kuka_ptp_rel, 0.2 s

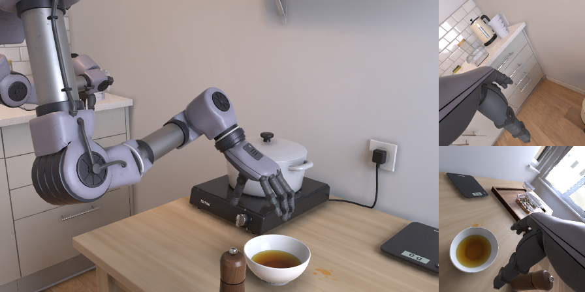R joints -14 19 112 -19 -92 82, 344 -458 200, 2 -2 -100, 21 -98 2, 96, tips 15 -12 123, 26 105 124, 5 106 125, -16 106 122, -40 102 103. L joints 27 7 65 -26 -73 62, 593 424 200, 0 0 -100, -49 -87 0, 96, tips 15 12 123, 26 -105 124, 5 -106 125, -16 -106 122, -40 -102 103. Torso joints 606. Base. Camera -382 -890 583, 77 57 -29, 60 -80 1

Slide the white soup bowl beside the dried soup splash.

R: PTP_REL {A1 -0.08, A2 -0.23, A3 -0.71, A4 -0.22, A5 0.77, A6 0.20}
L: PTP_REL {A1 -0.04, A2 -0.09, A3 -0.76, A4 -0.19, A5 0.71, A6 0.40}
SET_torso({t1 -18.3})
